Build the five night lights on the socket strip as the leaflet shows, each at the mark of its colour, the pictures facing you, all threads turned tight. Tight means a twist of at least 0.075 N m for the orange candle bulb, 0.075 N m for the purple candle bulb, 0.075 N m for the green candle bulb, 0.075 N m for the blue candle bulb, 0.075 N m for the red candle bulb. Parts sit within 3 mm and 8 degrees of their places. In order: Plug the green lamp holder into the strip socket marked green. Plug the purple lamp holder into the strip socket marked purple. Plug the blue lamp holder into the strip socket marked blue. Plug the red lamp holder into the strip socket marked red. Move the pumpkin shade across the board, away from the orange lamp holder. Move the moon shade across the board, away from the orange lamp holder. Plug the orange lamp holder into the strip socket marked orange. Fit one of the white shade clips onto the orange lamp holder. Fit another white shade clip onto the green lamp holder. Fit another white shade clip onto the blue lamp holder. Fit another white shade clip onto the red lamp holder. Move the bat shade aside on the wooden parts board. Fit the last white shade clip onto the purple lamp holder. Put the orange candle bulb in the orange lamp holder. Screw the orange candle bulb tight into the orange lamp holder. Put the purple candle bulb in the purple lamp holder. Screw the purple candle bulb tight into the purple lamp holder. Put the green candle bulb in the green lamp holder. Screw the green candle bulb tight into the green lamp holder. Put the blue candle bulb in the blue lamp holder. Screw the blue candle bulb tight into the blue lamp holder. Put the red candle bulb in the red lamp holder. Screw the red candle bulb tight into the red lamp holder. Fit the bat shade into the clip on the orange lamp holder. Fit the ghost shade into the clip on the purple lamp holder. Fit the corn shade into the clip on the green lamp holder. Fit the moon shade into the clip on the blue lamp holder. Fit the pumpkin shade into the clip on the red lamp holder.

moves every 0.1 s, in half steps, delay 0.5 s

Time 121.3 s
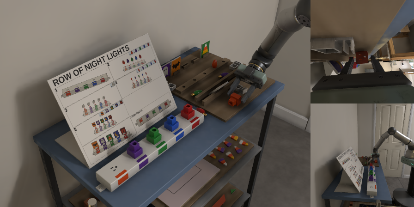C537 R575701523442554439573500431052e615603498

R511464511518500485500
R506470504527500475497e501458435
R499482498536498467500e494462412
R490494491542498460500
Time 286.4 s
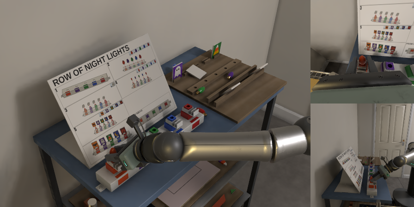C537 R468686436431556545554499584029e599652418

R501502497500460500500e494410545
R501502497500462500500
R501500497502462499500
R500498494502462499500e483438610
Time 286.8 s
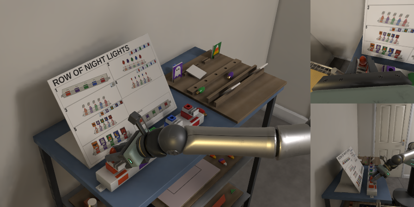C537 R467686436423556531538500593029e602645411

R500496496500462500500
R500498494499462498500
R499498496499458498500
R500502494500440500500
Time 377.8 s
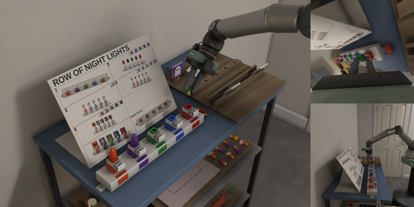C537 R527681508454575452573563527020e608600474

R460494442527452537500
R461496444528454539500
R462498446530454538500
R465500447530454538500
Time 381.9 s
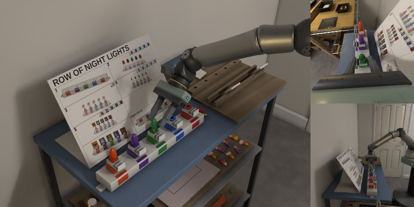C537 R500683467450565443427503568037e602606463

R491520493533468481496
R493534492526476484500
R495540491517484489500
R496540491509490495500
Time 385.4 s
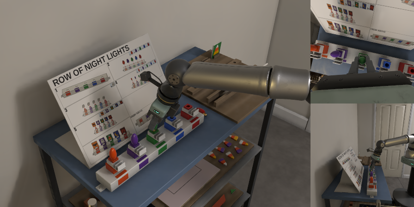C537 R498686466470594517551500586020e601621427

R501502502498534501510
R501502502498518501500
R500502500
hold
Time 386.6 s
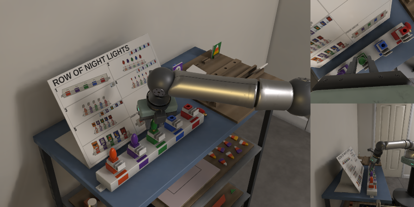C537 R498686467490594533596500528030e594635436

R499498496502412499500
R499500496500412500500e503462540
R500500500500412500500
R501500497500410500500
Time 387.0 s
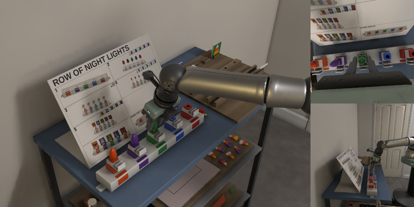C537 R498686467474594522565500576030e599627427

R501498497500410500500
R501498497500412500500e482512565
R501500497500412500500
R501502497500416500500
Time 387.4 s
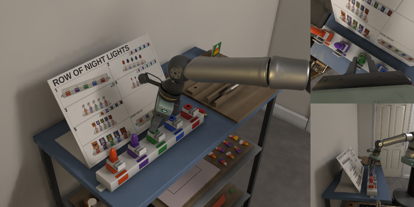C537 R498686466466594501503500600030e601617431

R503500501500424500500
R503500501500442500500
R502500499499462498486
R502500499499480498500
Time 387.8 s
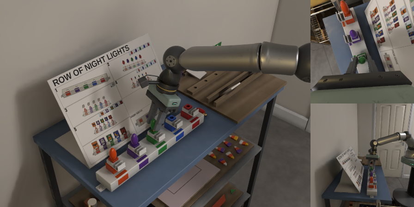C537 R498686465471594482446500584030e599615445

hold
hold
hold
R500502500500502500495
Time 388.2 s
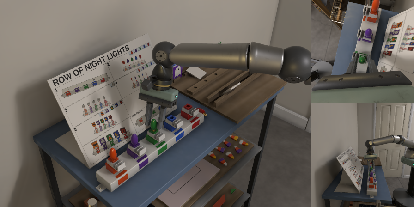C537 R498686465486594469408500540030e594625459

hold
R500502500500500500500
hold
R500502500500502500500
R497502499500512500500
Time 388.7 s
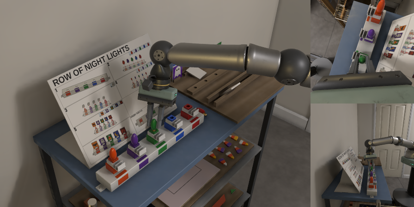C537 R498686465488594468406500534020e593629462

R497504499500524500500
R497504499500544500500e513456450
R497504499500562500500
R497504499500572500500
R498504501500576500500
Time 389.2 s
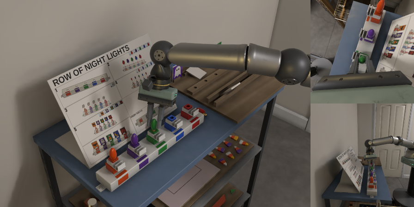C537 R498686465488594468406500535020e593628462

R498504501500578500500e518482435
R498504501500580500500
R498504501500580500500
R499504503500578500500
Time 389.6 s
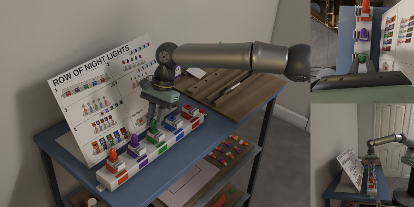C537 R498686465480594472418500558020e596620453

R499504503499578498500
R499504503499578498500e497540458
R499504503500578500500
R499504503500578500500
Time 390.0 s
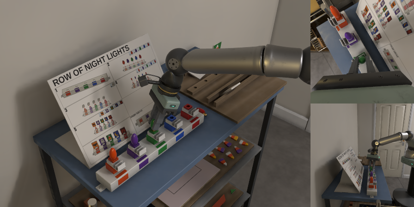C537 R498686466467594490471500596020e600614439

R499504503500578500500
R501504502500578500500
R501504502500574500500
R501504504500568500500
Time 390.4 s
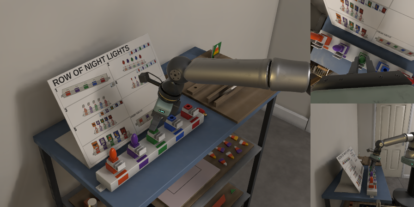C537 R498686466467594508523500597020e601619429

R501504502500552500500
R501504502500534500510
R501504502500518500500
hold
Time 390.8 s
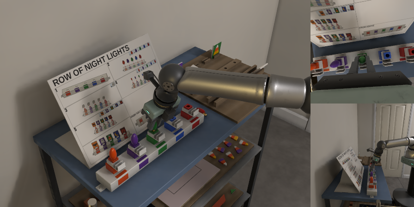C537 R498686466479594527578500562020e598629428

hold
R500500500500498500500
R498500501500486500500
R497500499500470500500e512488459
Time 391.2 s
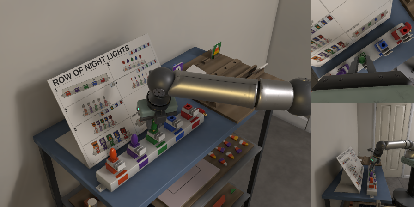C537 R498686467491594533596500527030e594636437

R499498498500450500500
R497498499500430500500
R499498498500418500500
R499500498500414500500
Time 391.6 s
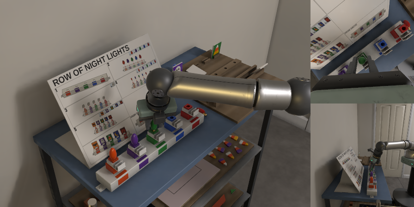C537 R498686467492594534597500524030e593636438

R499500496500412500500e515450505
R499500498500412500500
R499500498500412500500
R499498498500412500500
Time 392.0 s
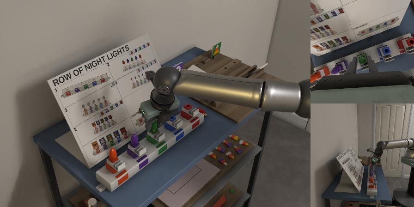C537 R498686467482594529586500552030e597630428

R499498496500410500500e493484559
R501500497500410500500
R502500499500412500500
R502498499500412500500
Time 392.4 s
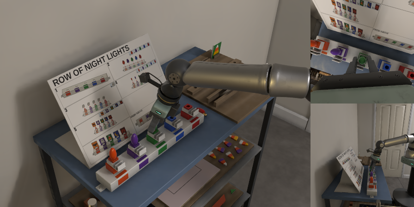C537 R498686466467594509528500596030e601619429

R501500497500416500500
R502502499498424501500e478558560
R503502501498442501500
R502502499500462500486
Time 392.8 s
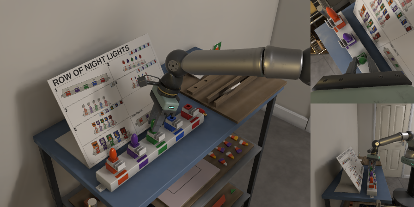C537 R498686465469594487461500592030e599615442

R502498499500482500500
R502500499500494500500
hold
hold
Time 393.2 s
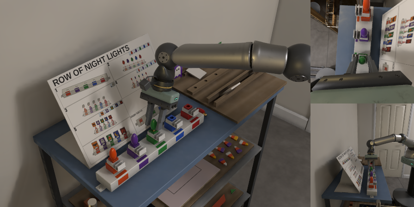C537 R498686465483594471414500551030e595623456

R500500500500500500495
hold
hold
R499500498499514498500
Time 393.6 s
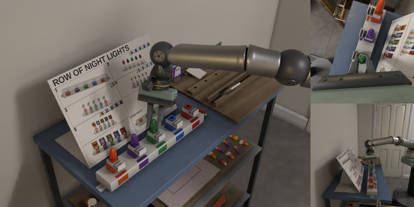C537 R498686465488594468406500535020e593629461

R499498498499528498500
R499498496500546500500
R497500499498562501500
R497500499498572501500
R498500501499576498500
R498500501499578498500e517482438
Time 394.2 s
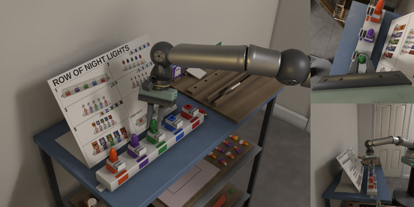C537 R498686465487594468408500538020e593628461

R498500501500578500500
R498500501500578500500
R499500503499578498500
R501500502499578498500e502528450
